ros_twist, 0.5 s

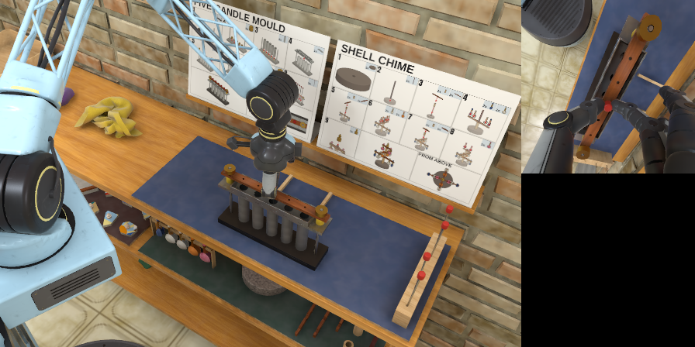R 600 -21 202, 6 4 -100, 70 71 7, 8, tips 0 -17 175, 30 94 176, 0 14 178, -30 103 173. Camera 79 -702 1078, 42 58 -70, 82 -57 1

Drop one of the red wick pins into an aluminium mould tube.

twist: {linear: {x: 0.000, y: 0.000, z: 0.004}, angular: {x: 0.00, y: 0.00, z: 0.00}}
gripper: {position: 0.011}
thumb: {thumb_x: 0.000, thumb_y: -0.043, thumb_z: 0.019}
index: {index_x: 0.000, index_y: 0.000, index_z: 0.000}
middle: {middle_x: 0.000, middle_y: 0.067, middle_z: 0.035}
ring: {ring_x: 0.000, ring_y: -0.009, ring_z: 0.007}
